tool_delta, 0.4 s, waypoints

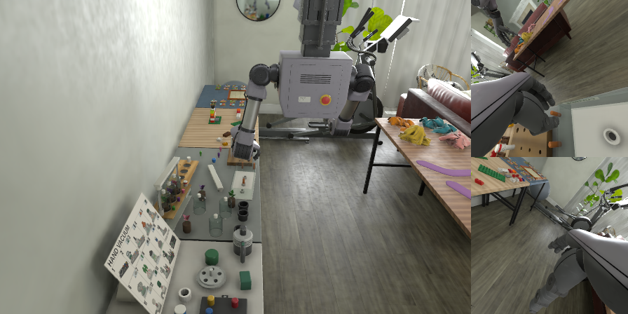R 619 889 2127, 0 100 0, 5 0 100, 96, tips 15 -12 123, 26 105 124, 5 106 125, -16 106 122, -40 102 103. L 111 988 1875, -7 98 18, -93 0 -37, 21, tips 15 -29 124, 22 -65 125, 5 -65 125, -11 -40 66, -27 -38 59. Base. Camera 1092, 1 46 89, 100 -1 0

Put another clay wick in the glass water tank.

R500500500500500500500 L466466535506498527501t500500500i500500500m500500500r500500500l500500500 B500500500
